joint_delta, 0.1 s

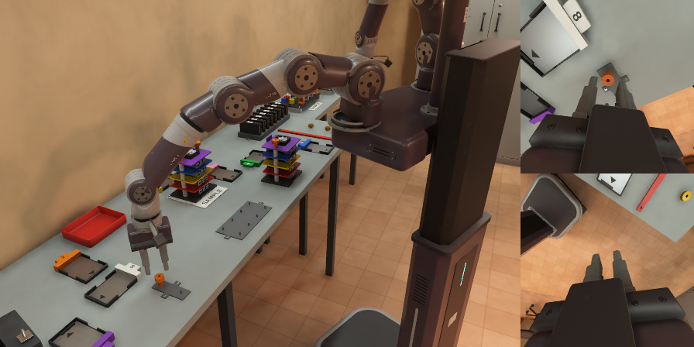R joints 18 20 34 102 0 24 -78, 391 -292 1068, 0 0 -100, 87 -50 0, 21. L joints 69 77 15 43 0 46 -91, 254 682 916, 0 -1 -100, -38 -93 1, 32. Torso joints 887. Base. Camera -554 1022 1604, 67 -57 -47, -66 -75 -4

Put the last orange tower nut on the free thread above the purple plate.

L500503500499500499532500
